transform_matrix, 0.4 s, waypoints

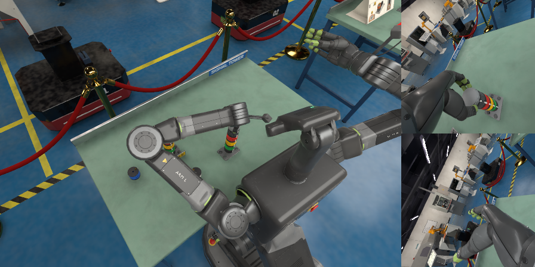R 292 -267 563, 80 59 7, 59 -76 -26, 96, tips 15 -12 123, 21 106 124, 4 106 125, -13 107 122, -28 104 102. L 323 -40 221, 0 1 -100, -78 63 1, 43, tips 16 -18 125, 24 -75 125, 6 -76 125, -10 -41 57, -22 -41 51. Base. Camera -59 383 970, 47 -31 -83, -54 -84 1
right matrix: 0.104 0.588 0.802 0.292 -0.253 -0.764 0.593 -0.267 0.962 -0.265 0.069 0.563; gripper: 0.096; thumb: 0.015 -0.012 0.123; index: 0.021 0.106 0.124; middle: 0.004 0.106 0.125; ring: -0.013 0.107 0.122; little: -0.028 0.104 0.102
left matrix: -0.630 -0.776 -0.002 0.323 -0.776 0.630 0.006 -0.040 -0.004 0.005 -1.000 0.221; gripper: 0.043; thumb: 0.016 -0.018 0.125; index: 0.024 -0.075 0.125; middle: 0.006 -0.076 0.125; ring: -0.010 -0.041 0.057; little: -0.022 -0.041 0.051
base: 0.000 0.000 0.000

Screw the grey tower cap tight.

right matrix: 0.105 0.586 0.803 0.292 -0.253 -0.765 0.592 -0.268 0.962 -0.265 0.068 0.563
left matrix: -0.996 -0.088 0.002 0.324 -0.088 0.996 0.001 -0.040 -0.002 0.001 -1.000 0.220; gripper: 0.027; thumb: 0.016 -0.046 0.117; index: 0.023 -0.064 0.123; middle: 0.006 -0.064 0.122; ring: -0.010 -0.042 0.056; little: -0.021 -0.041 0.051
